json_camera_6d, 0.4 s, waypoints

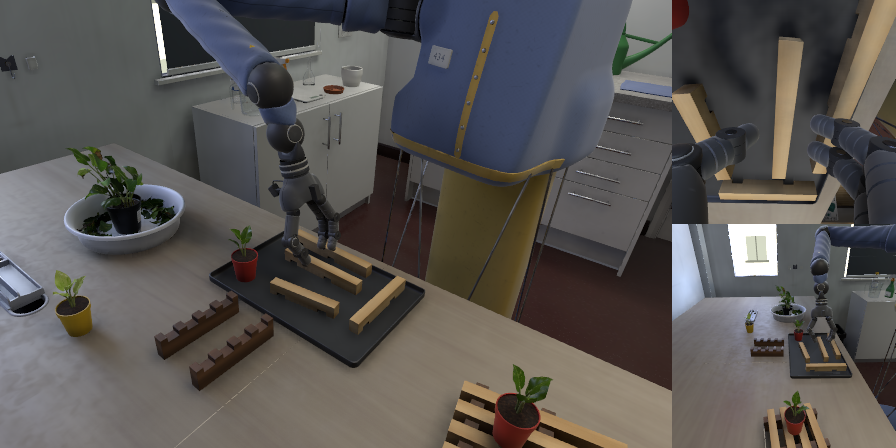R -45 56 1006, 21 91 37, 59 -42 69, 51, tips 0 -37 176, 15 36 178, -15 36 178. Camera 626, 4 -86 -51
{"arm": {"position": [-0.045, 0.056, 1.006], "rotation": [-0.777, -0.070, 0.625, 0.592, -0.420, 0.688], "gripper": 0.051, "thumb": [0.000, -0.037, 0.176], "index": [0.015, 0.036, 0.178], "middle": [-0.015, 0.036, 0.178]}}

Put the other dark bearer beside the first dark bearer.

{"arm": {"position": [-0.047, 0.082, 1.022], "rotation": [-0.778, -0.071, 0.625, 0.591, -0.420, 0.688], "gripper": 0.040, "thumb": [0.000, -0.031, 0.176], "index": [0.015, 0.029, 0.178], "middle": [-0.015, 0.030, 0.178]}}
